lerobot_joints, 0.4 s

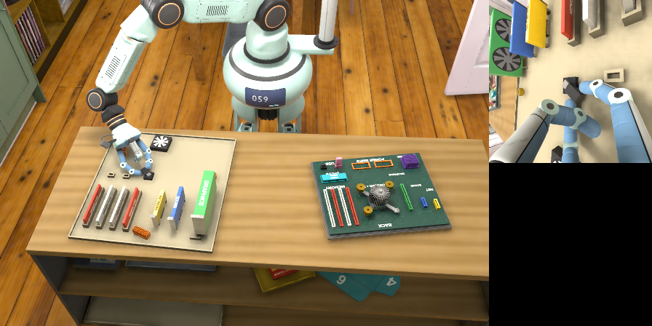R joints 56 62 77 61 67 39, 469 -361 28, 57 54 -62, -44 -45 -78, 29, tips 0 29 102, 20 12 147, -14 8 145. Torso joints 320. Base. Camera 1474 85 1176, -67 -9 -74, -8 100 -4
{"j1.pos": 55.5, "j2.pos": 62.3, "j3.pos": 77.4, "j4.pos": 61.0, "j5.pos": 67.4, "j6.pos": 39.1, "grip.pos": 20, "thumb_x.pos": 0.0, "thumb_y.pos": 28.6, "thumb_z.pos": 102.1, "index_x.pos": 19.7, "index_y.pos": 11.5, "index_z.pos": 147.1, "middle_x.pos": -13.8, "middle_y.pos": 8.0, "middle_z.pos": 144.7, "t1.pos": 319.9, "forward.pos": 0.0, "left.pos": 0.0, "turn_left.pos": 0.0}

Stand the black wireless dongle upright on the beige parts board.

{"j1.pos": 55.5, "j2.pos": 62.4, "j3.pos": 77.4, "j4.pos": 61.0, "j5.pos": 67.5, "j6.pos": 39.1, "grip.pos": 6, "thumb_x.pos": 0.0, "thumb_y.pos": 28.7, "thumb_z.pos": 102.1, "index_x.pos": 10.7, "index_y.pos": 6.6, "index_z.pos": 142.6, "middle_x.pos": -2.2, "middle_y.pos": 2.1, "middle_z.pos": 139.5, "t1.pos": 319.9, "forward.pos": 0.0, "left.pos": 0.0, "turn_left.pos": 0.0}
